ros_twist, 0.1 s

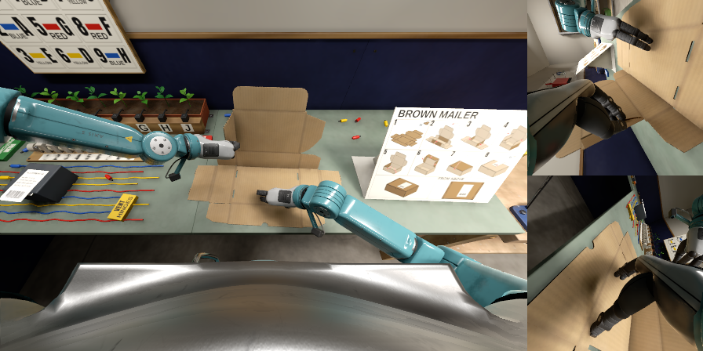R 353 -47 16, 43 -2 -90, 15 99 5, 96, tips 15 -12 123, 21 100 126, 4 106 125. L 480 107 140, 78 -15 -61, 17 99 -2, 0, tips 15 -32 124, 22 -45 124, 4 -46 125. Base. Head 0 57. Camera 94 0 566, 54 0 -84, 0 -100 0

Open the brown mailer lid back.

right_twist: {linear: {x: 0.000, y: 0.000, z: 0.000}, angular: {x: 0.00, y: 0.00, z: 0.00}}
right_gripper: {position: 0.086}
right_thumb: {thumb_x: 0.000, thumb_y: 0.000, thumb_z: 0.000}
right_index: {index_x: 0.000, index_y: 0.000, index_z: 0.000}
right_middle: {middle_x: 0.000, middle_y: 0.000, middle_z: 0.000}
left_twist: {linear: {x: 0.118, y: 0.000, z: 0.001}, angular: {x: -0.22, y: 0.20, z: -0.27}}
left_gripper: {position: 0.000}
left_thumb: {thumb_x: 0.000, thumb_y: 0.000, thumb_z: 0.000}
left_index: {index_x: 0.000, index_y: 0.000, index_z: 0.000}
left_middle: {middle_x: 0.000, middle_y: 0.000, middle_z: 0.000}
cmd_vel: {linear: {x: 0.000, y: 0.000}, angular: {z: 0.00}}
head: {pan: 0.00, tilt: 0.00}
